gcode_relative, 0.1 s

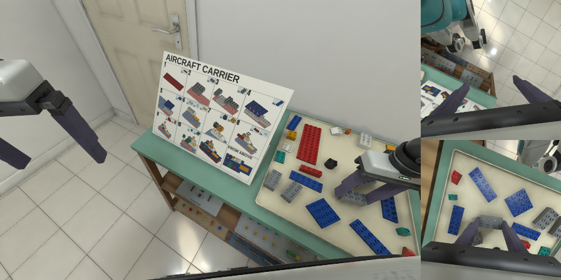R 290 -428 34, 0 0 -100, 39 92 0, 62. L 340 250 244, 0 0 -100, 0 100 0, 128. Base. Camera 146 -7 498, 64 -6 -77, -9 -100 0

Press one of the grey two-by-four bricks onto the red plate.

T1 G91 G1 X6.8 Y5.1 Z9.8 A0.0 B-0.1 C-4.7 S51.9
